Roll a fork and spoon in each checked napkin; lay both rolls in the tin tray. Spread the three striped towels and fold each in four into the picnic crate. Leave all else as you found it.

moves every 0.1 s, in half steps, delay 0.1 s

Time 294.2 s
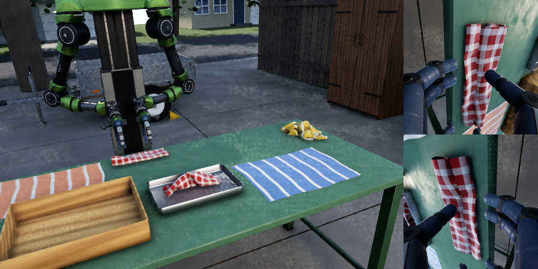C522 R390643599522580444470560574038t500472646i512527647m488527647e290594665 L422643612523580444530440426038t500529646i512473647m488473647e464600717

R512472474529500511500i500504500m500504500 L512472474529500511500i500496500m500496500
R516470467530500513500t500494500i500506500m500506500 L516472467530500513500t500506500i500494500m500494500
R516470462532500512500t500496500i500503500m500503500 L516470462532500512500t500503500i500497500m500497500
R516472462529500511500t500496500i500504500m500504500 L515472463528500513500t500504500i500496500m500496500
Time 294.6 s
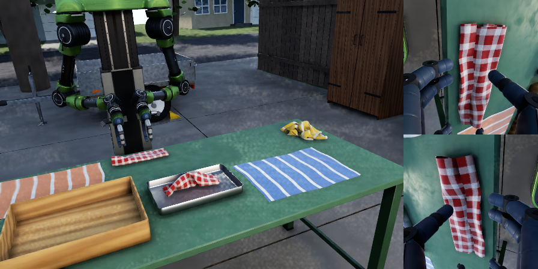C522 R392639595516590459466545583049t500466646i512532647m488532647e298597671 L424639608517590459534456417049t500534646i512468647m488468647e457602718

R514476468525498510500i500503500m500503500 L512476468525500510500t500503500i500497500
Rt500498500 L510486480
L505492490
R500498500503500501500
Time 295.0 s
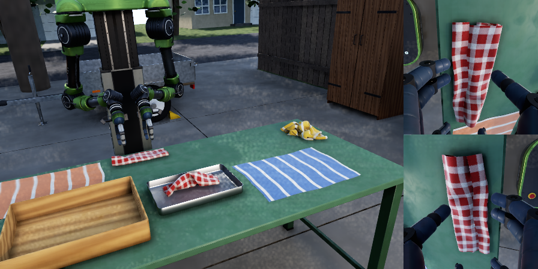C522 R394636590512595471464532588055t500463646i512535647m488535647e310602671 L426636604512595471536469412055t500537645i512465647m488465647e449604712

hold
hold
R500498500
hold
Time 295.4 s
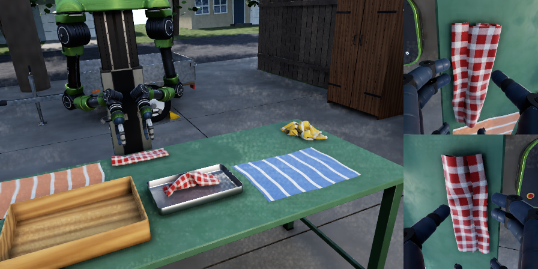C522 R394636591512595471464531588056t500463646i512536647m488536647e311602671 L426636603512595471536469412055t500537645i512464647m488465647e448605712

hold
hold
R500500500
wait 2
R507500489507500502500 L505502490508500504500
R515504478515500507500t500501500i500499500m500499500 L511504477515500507500t500499500i500501500m500501500
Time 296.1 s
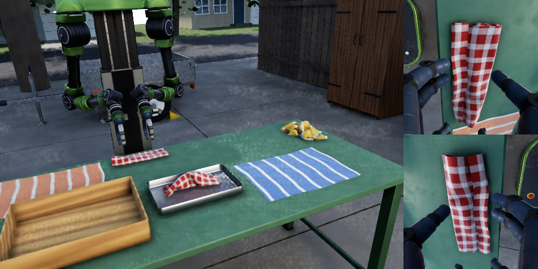C522 R394636590512595471464531588056t500463646i512536647m488536647e311602670 L426636603512595471536469412055t500537645i512464647m488465647e448605712

R526510459527500512500t500504500i500497500m500497500 L519510457527500512500t500496499i500503499m500504499
R533518448535500515500t500501500i500499500m500499500 L525518445534500513500t500499500i500501500m500501500
R532520446534500513500t500504499i500496499m500496499 L526522442534500513500t500496500i500503500m500503500
R528524452529500511500t500499500i500500499m500499500 L524524449529500511500t500500501i500500501m500499500
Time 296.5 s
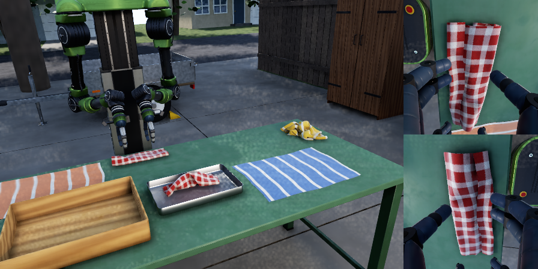C522 R397638585507598483463518591052t500465646i512534647m488534647e323605664 L428637598507598483538482409051t500535645i512466646m488467646e443606703

R518528466520500508500t500499500i500501500m500501500 L517528464520500510500
R512534479513500506500i500501500m500501500 L511534477513500506500i500499500
R507538489508500504500m500501500 L507538485508500504500t500501500
R506540492505500502500 L505540490
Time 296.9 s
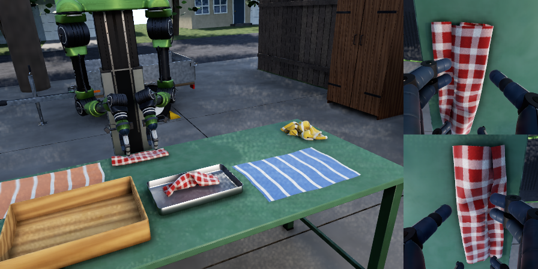C522 R401642578501600498462503593052t500465645i512534646m488534646e334607656 L431642591501600498538498408051t500535646i512466647m488466646e439607691

R504538494 L504536492503500501500
R503532497 L501532497
R500526500 L500526500
R498522501 L499522503
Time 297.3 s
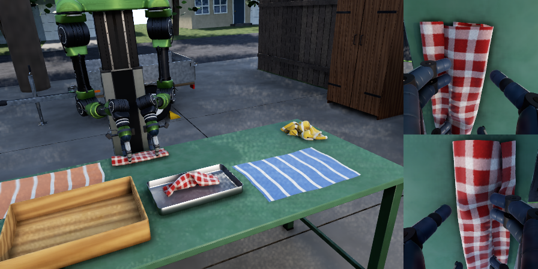C522 R402649577500600500462500593052t500465645i512534646m488534646e335607654 L432649589500600500538500408052t500535646i512466647m488466646e439607690

R499518503 L499518503
R499514503 L499514503
R501510502 L500510500
Ri500500501
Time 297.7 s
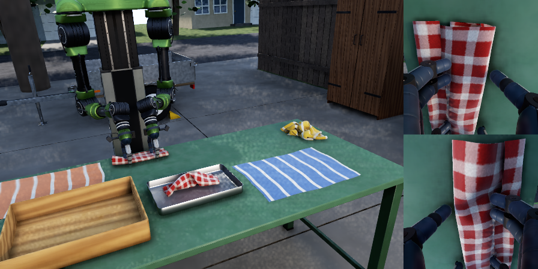C522 R401652577500600500462500593052t500465645i512534646m488534646e335607655 L432652590500600500538500408052t500535646i512466647m488466646e439607690

hold
L499500503
hold
hold
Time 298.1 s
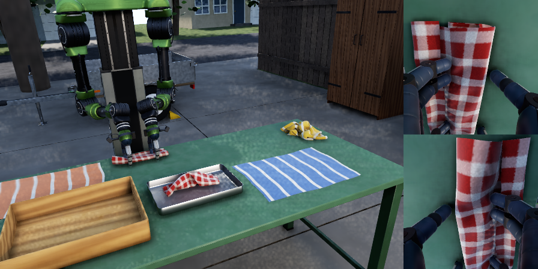C522 R402653577500600500462500593052t500465645i512534647m488534646e335607655 L432653589500600500538500408052t500535646i512466647m488466646e439607690

hold
R499500503t500502500i500498499m500499500 Lt500497499i500502500m500501500
R499500503503500501500t500506499i500495499m500496500 L499500503503500501500t500494499i500504500m500504500
R497500503t500501500i500499500m500499500 Lt500499500i500501500m500501500
R497500503503500501500t500504500i500496500m500497500 L499500504t500496500i500503500m500504500
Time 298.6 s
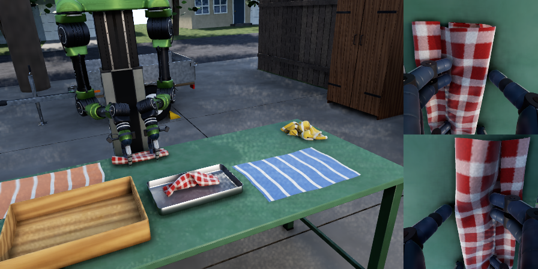C522 R401653577500600500462500593049t500467645i512532646m488533646e335607655 L432653590500600500538500408049t500533645i512467647m488467646e439607690

Rm500497500 L499498504503500501500i500504500
R499500504t500504500i500495500m500495500 Lt500495500i500505500m500505500
Rt500504500i500495500m500495500 L499498504t500495500i500505500m500505500
Rt500504500i500495500m500495500 L498500505t500495500i500505500m500505500
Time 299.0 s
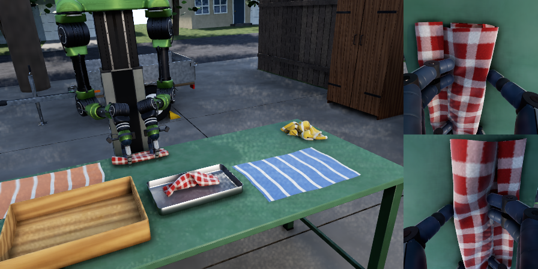C522 R401653578499600501462498593042t500470645i512529646m488530646e335607654 L432653590499600502538502408041t500529645i512471647m488470647e439607690

Rt500504500i500495500m500495500 L498500505502500499500t500495500i500505500m500505500
R499500503t500504500i500495500m500495500 Lt500495500i500505500m500505500
Rt500504500i500495500m500495500 L499500504t500496500i500505500m500505500
Rt500505500i500495500m500495500 L499500504t500495500i500505500m500505500
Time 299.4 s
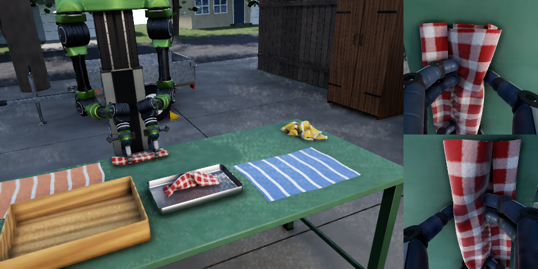C522 R401653578499600501462498593033t500475645i512524647m488525647e335607654 L431653591499600503538503408029t500523645i512476647m488476647e439607690

Rt500504500i500495500m500495500 Lt500496500i500505500m500505500
Rt500505500i500495500m500495500 L499498503i500505500m500505500
Rt500505500i500495500m500495500 L499498503t500498499i500503499m500502499
Rt500505500i500494500m500495500 Lt500493498i500505498m500505498
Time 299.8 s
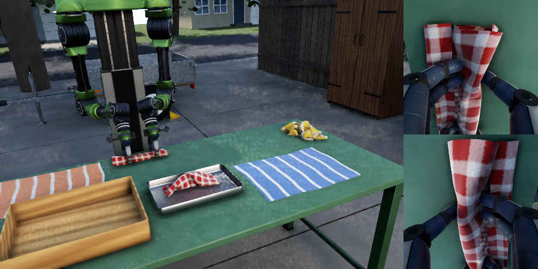C522 R401653578499600501462498593023t500479645i512519647m488520647e335607655 L431653591499600503538503408020t500518645i512482647m488481647e439607690

Rt500505500m500495500 L499500503t500489496i500508497m500508497
Rt500502499i500497499m500498499 L499500503m500507498
Rt500507497i500493497m500495498 L499500503
Rt500512495i500490496m500492497 Lt500495498i500504499m500505499
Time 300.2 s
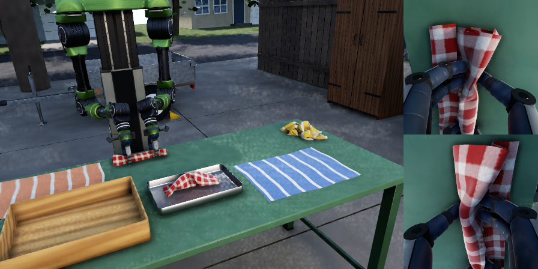C522 R401653578499600501462498593018t500482646i512517648m488516647e335607655 L431653591499600503538503408008t500511643i512488645m488486645e439607690

Rt500513495i500489496m500491497
Ri500490497
Rt500510497
Lt500496499i500505499
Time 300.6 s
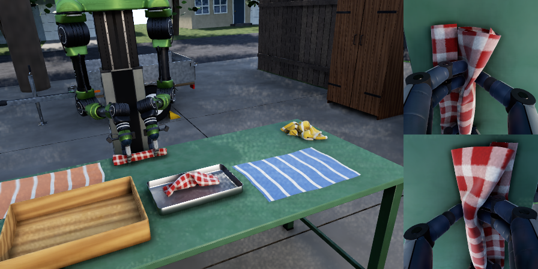C522 R401653578499600501462498593012t500486644i512515646m488515646e335607655 L431653591499600503538503408006t500510642i512488645m488486645e439607690

hold
hold
Lt500495499i500505498m500506499
hold
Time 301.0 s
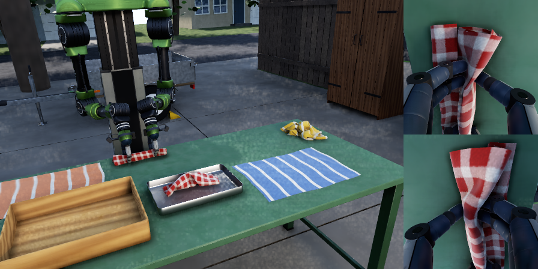C522 R401653578499600501462498593012t500486645i512515646m488515646e335607654 L431653591499600503538503408006t500510643i512488646m488486645e439607690

hold
Lt500494498i500506498
Lm500507498
hold
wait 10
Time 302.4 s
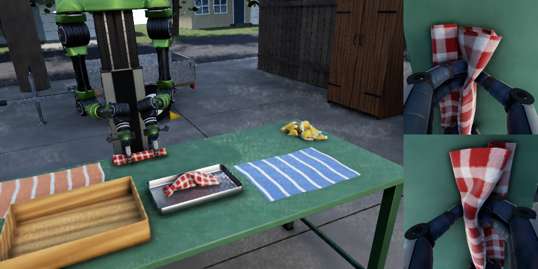C522 R401653578499600501462498593012t500485645i512515646m488514646e335607654 L431653591499600503538503408006t500510643i512488646m488486646e439607690

hold
hold
hold
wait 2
R499496503 L499498503
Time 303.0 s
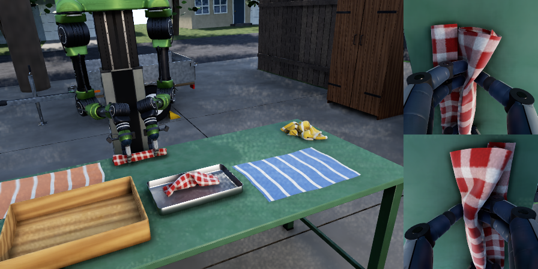C522 R401653578499600501462498593012t500485645i512514646m488514646e335607654 L431653591499600503538503408006t500510643i512488646m488486646e439607690

R499492503 L499494503
R501488502 L501488502498500501500
R500484500 L501484502497500499500i500506498
R500482500 L501482502
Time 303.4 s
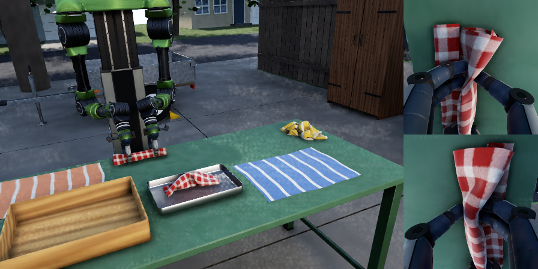C522 R401652578499600501462498593012t500486645i512514646m488514646e335607655 L431652591499600503538503408005t500510643i512489645m488487646e439607691

R498482501t500507497i500494498m500494498 L501482502497500499500t500497499i500503499m500505498
R499484503497500499500t500504499i500497499m500497499 L500484500497500499500i500501500
R500484500t500503499 L500484500t500498500i500502500
R501484502 L500484500497500499500t500497499m500503499
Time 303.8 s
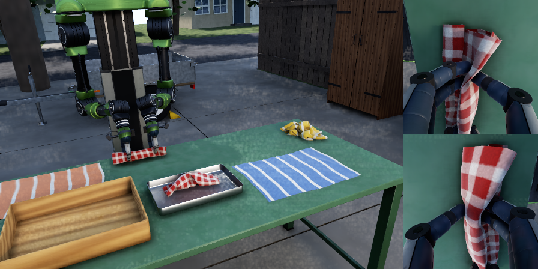C522 R401650578499600501462499593011t500486645i512513646m488514646e335607654 L431649591500600501538501408000t500507642i512492644m488490645e439607691

R500486500m500497500 L500484500t500496499i500503499m500504499
R499490503 Li500504499
Rt500505498i500496499m500496499 Lt500496499m500504499
Rt500506498i500495498m500495498 Lt500495498
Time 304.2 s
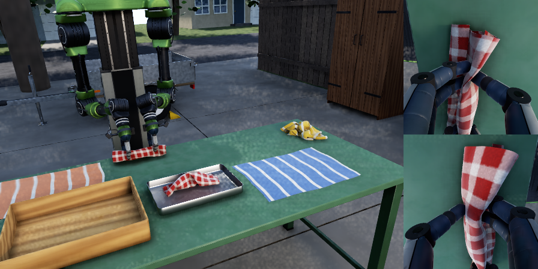C522 R401648578500600500462500593011t500486645i512513646m488514647e335607654 L431647591500600500538500407000t500506643i512492645m488491645e439607691

Rt500507497i500494498m500494498 L499498503i500505498m500505498
Rt500508497i500493498m500493498
Rt500509496i500492497m500492497
hold
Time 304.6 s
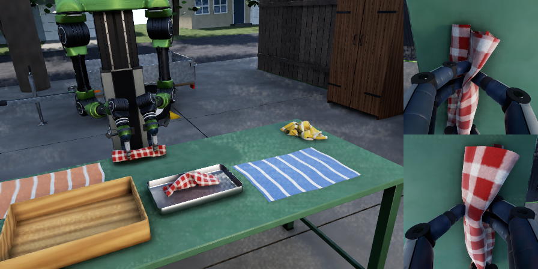C522 R401648578500600500462500593010t500486645i512513646m488514646e335607654 L431647591500600500538500407000t500506643i512492645m488491645e439607691

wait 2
R500494500 L501494502
R500490500 L501490502
R500482500 L500482500
R500478500 L500476500
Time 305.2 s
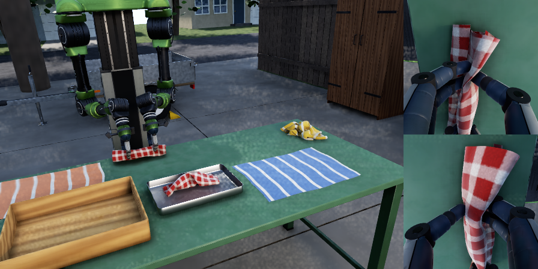C522 R401647578500600500462500593010t500486644i512513646m488514646e335607654 L431646591500600500538500407000t500506643i512492645m488491645e439607691

R500472500 L502470499
R500470500 L502468499
R501470497 L501468497
R501470497 L501468497
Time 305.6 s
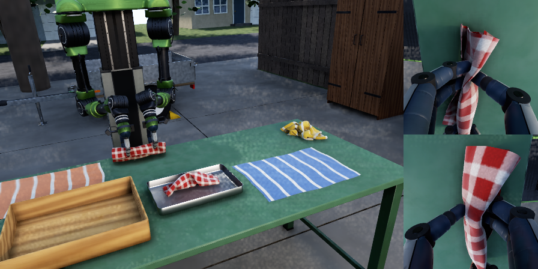C522 R401643578500600500462500593010t500486644i512513646m488514646e336607654 L431642591500600500538500408000t500506643i512492645m488491645e439607690

R501470497 L501468497
R501468497 L503468497
R501468496 L502466495
R502468495497500499500 L504466492497500499500
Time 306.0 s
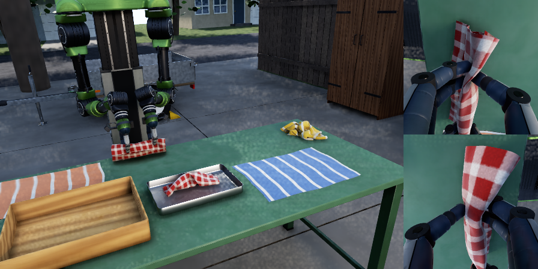C522 R402639577500600500462500593010t500486644i512513646m488514646e337607652 L432637590500600500538500407000t500506643i512492645m488491645e438607688

R504468492 L503464490
R503468490495500498500 L505466490495500498500
R504466488495500498500 L507464489495500498500
R504468488493500498500 L506466487492500496500
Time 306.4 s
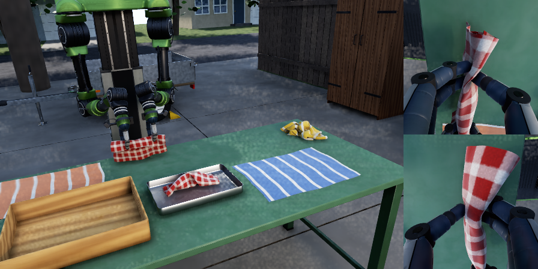C522 R402633575501600499462501593010t500486644i512513646m488514646e339607651 L432632588500600499538499407000t500506643i512492645m488491645e438607685

R505466485492500496500 L507464485492500496500
R507468485490500497500 L507464485490500497500
R505472485 L506470487492500496500
R505480490493498498500 L505478490
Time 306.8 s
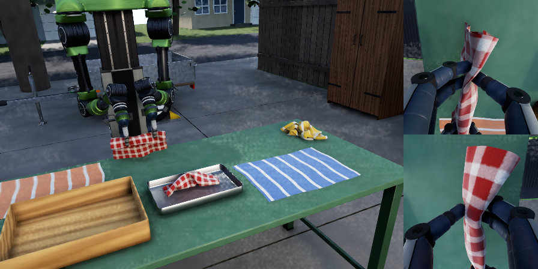C522 R403628573502600495463506593010t500486644i512513646m488514646e340607649 L433626585502600495538494408000t500506643i512492645m488491645e438606683

L502486495
R500494500
Rt500509497 L501496502498500501500
hold
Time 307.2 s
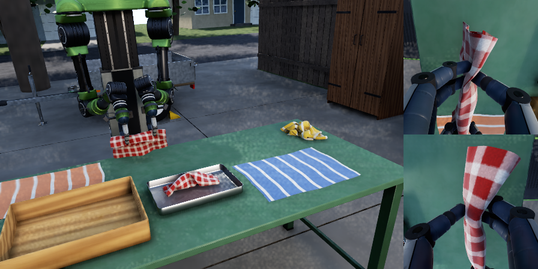C522 R404626571503600492462509592010t500486644i512513646m488514646e341607648 L434623584503600493538492408000t500506643i512492645m488491645e437606681

hold
hold
hold
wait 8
B502501500
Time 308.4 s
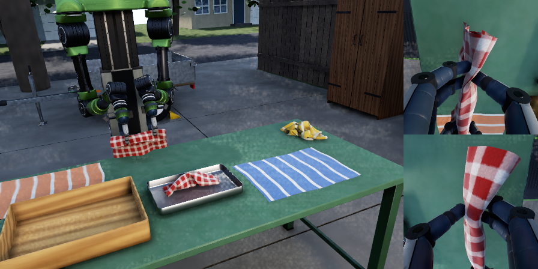C522 R404626571503600492462509592010t500486645i512513646m488514646e341607649 L434623584503600492538491408000t500506643i512492645m488491645e437606682

B504502500
B505503500
B506503501
B507504501
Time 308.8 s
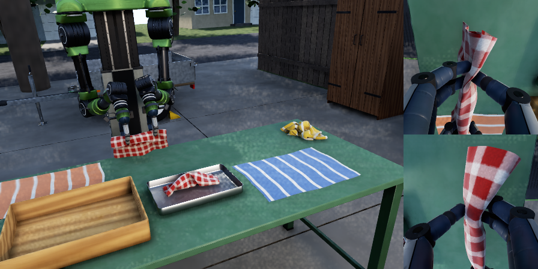C522 R405626570503600492462509592010t500486645i512513646m488514646e342607648 L435623583503600492538491408000t500506643i512492645m488491645e439606681

B508504501
B509505500
B509505501
B510505501
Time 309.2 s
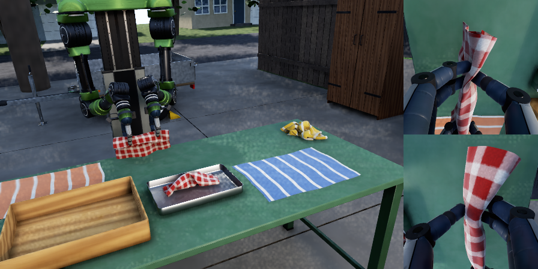C522 R408626568503600492462509592010t500486645i512513646m488514646e344607645 L439623580503600492538491408000t500506643i512492645m488491645e441606679

B510505501
B509505500
B508504500
L499498503 B508504501
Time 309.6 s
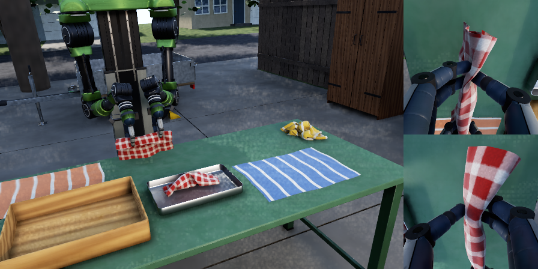C522 R412626565503600492462509592010t500486645i512513646m488514646e348607642 L442623577503600492538491408000t500506643i512492645m488491645e445606676

B507504501
B506503501
B505502500
hold
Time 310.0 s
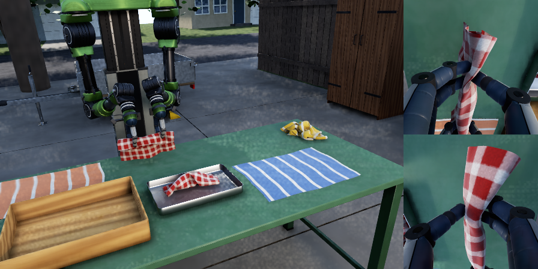C522 R415626563503600492461509592010t500486645i512513646m488514646e350607640 L445623576503600492538491408000t500506643i512492645m488491645e447606674

B502501500
hold
B502501500
B502502500
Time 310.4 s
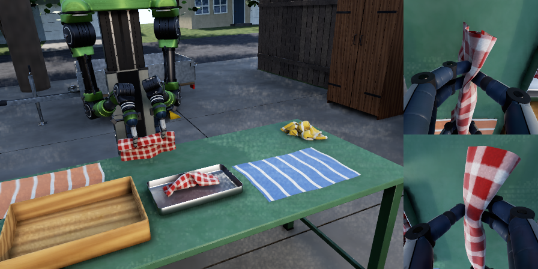C522 R415626562503600492461509592010t500486645i512513646m488514646e351607639 L445623575503600492538491408000t500506643i512492645m488491645e448606673

B504503500
B506503501
B507503501
B508504501
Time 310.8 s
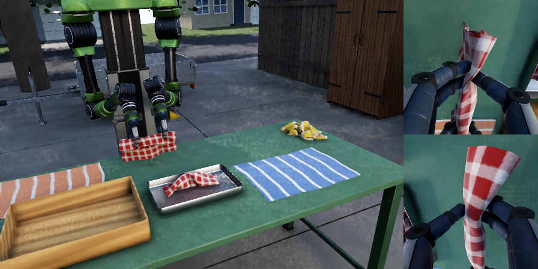C522 R417626561503600492461509592010t500486645i512513646m488514646e353607638 L447623574503600492539491408000t500506643i512492645m488491645e449606672

B508505500
B509505500
B509505501
B510505501
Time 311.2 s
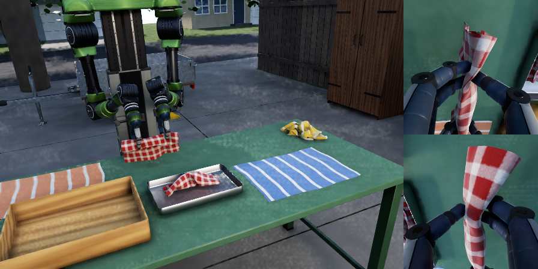C522 R420626558503600492461509592010t500486645i512513646m488514646e356607635 L450623571503600492539491408000t500506643i512492645m488491645e452606669

B509505501
B509504501
B508504501
B507504500
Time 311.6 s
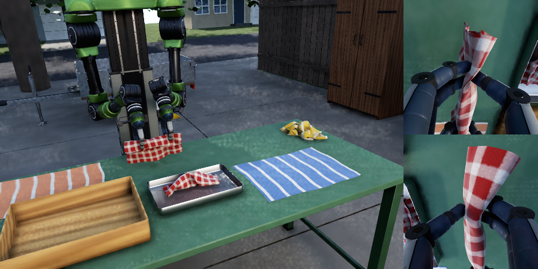C522 R424626555503600492461509592010t500486645i512513646m488514646e359607632 L454623568503600492539491408000t500506643i512492645m488491645e456606667

B506503500
B505502500
hold
B501501500
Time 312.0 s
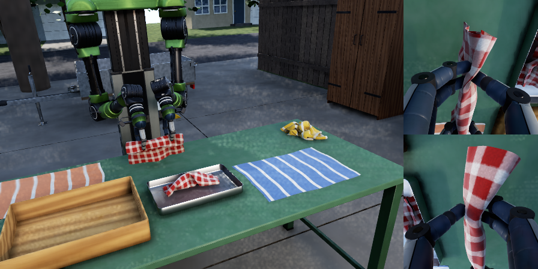C522 R426626554503600492461509592010t500486645i512513646m488514646e361607630 L456623567503600492539491408000t500506643i512492645m488491645e458606665

hold
B502501500
B503502501
B505503501
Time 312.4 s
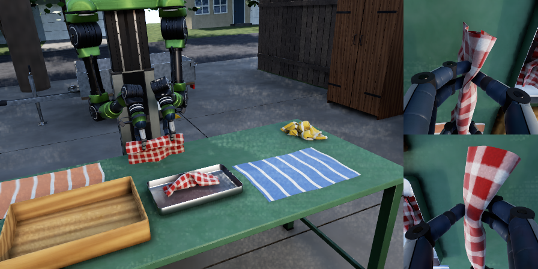C522 R426626554503600492461509592010t500486645i512513646m488514646e362607630 L456623567503600492539491408000t500506643i512492645m488491645e458606664

B506503500
B507504500
B508504501
B509505501
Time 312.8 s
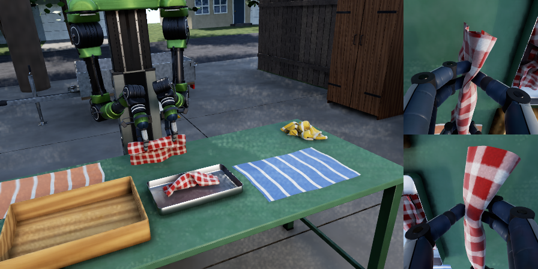C522 R429626551503600492461509591010t500486645i512513646m488514646e364607628 L459623565503600492539491408000t500506643i512492645m488491645e460606663

B510505501
B509505501
B509504501
B509505500
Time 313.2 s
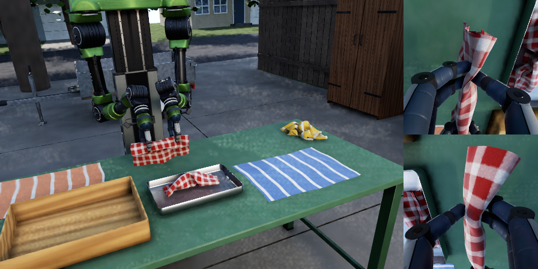C522 R433626549503600492460509591010t500486645i512513646m488514646e367607625 L463623562503600492539491408000t500506643i512492645m488491645e464606660

B509505500
B508504501
B507503501
B505503500
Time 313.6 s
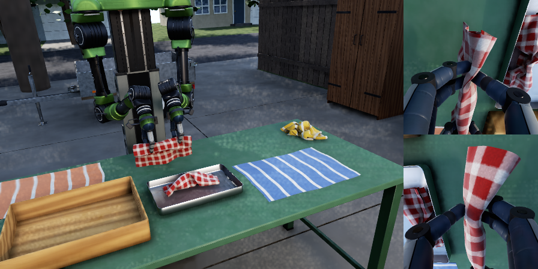C522 R436626546503600492460509591010t500486645i512513646m488514646e370607623 L466623559503600492540491409000t500506643i512492645m488491645e467606658

B504502500
hold
B501501500
B501501500
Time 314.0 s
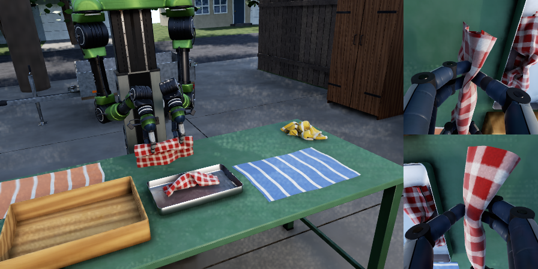C522 R437626545503600492460509591010t500486645i512513646m488514646e372607621 L467623558503600492540491409000t500506643i512492645m488491645e468606656

B502501500
B504502501
B505503501
B507503500
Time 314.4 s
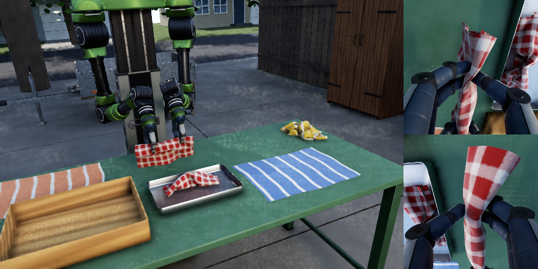C522 R438626545503600492460509591010t500486645i512513646m488514646e373607621 L468623558503600492540491409000t500506643i512492645m488491645e469606656

B507504500
B508505501
B509505501
B510504501
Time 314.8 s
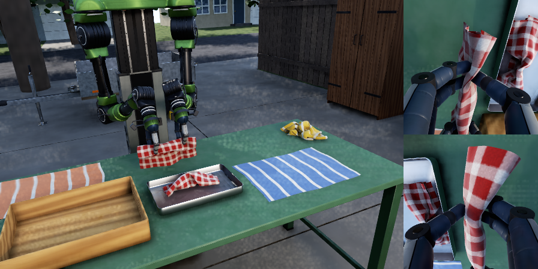C522 R441626542503600492460509591010t500486645i512513646m488514646e375607619 L471623556503600492540491409000t500506643i512492645m488491645e472606654

B510505501
B509505501
B509505500
B508504500
